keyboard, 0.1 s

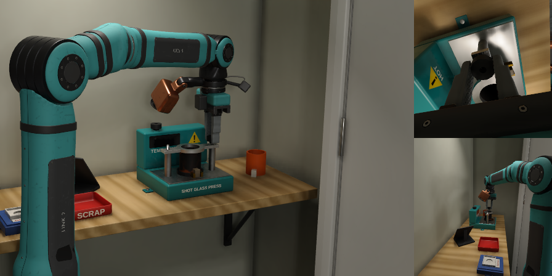R 21 438 1745, 0 100 0, 42 0 -91, 27. Camera 573, 0 25 97, 100 -2 0

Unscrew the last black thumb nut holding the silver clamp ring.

> q1 x10
